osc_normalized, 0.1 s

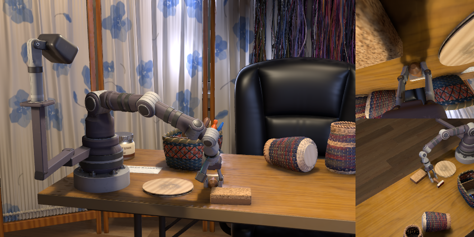R 339 29 771, -6 54 -84, -99 -11 0, 29. Camera 599 -1331 1216, -26 95 -18, 97 26 -1

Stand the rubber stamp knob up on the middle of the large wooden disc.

[-0.004, 0.005, 0.050, -0.023, -0.016, 0.014, 0.69]
